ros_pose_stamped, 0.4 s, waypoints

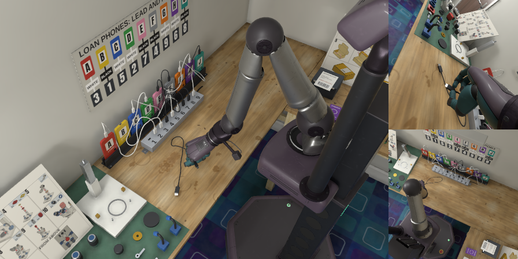R 347 259 82, 26 -3 -96, 29 95 5, 1, tips 18 35 106, 18 58 108, 6 45 63, -10 43 56, -22 42 51. Base. Camera -175 811 1168, 45 -47 -76, -72 -69 0
pose: {position: {x: 0.3468, y: 0.2592, z: 0.0817}, orientation: {x: 0.150, y: 0.979, z: 0.005, w: 0.134}}
gripper: {position: 0.0011}
thumb: {thumb_x: 0.0179, thumb_y: 0.0355, thumb_z: 0.1063}
index: {index_x: 0.0184, index_y: 0.0580, index_z: 0.1079}
middle: {middle_x: 0.0061, middle_y: 0.0451, middle_z: 0.0634}
ring: {ring_x: -0.0102, ring_y: 0.0431, ring_z: 0.0561}
little: {little_x: -0.0220, little_y: 0.0419, little_z: 0.0509}
base: {forward: 0.0000, left: 0.0000, turn_left: 0.000}

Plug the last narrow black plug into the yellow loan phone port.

pose: {position: {x: 0.4461, y: 0.2954, z: 0.1370}, orientation: {x: 0.024, y: 0.943, z: 0.045, w: 0.330}}
gripper: {position: 0.0006}
thumb: {thumb_x: 0.0200, thumb_y: 0.0536, thumb_z: 0.0954}
index: {index_x: 0.0218, index_y: 0.0413, index_z: 0.0966}
middle: {middle_x: 0.0061, middle_y: 0.0451, middle_z: 0.0624}
ring: {ring_x: -0.0103, ring_y: 0.0431, ring_z: 0.0553}
little: {little_x: -0.0216, little_y: 0.0419, little_z: 0.0509}
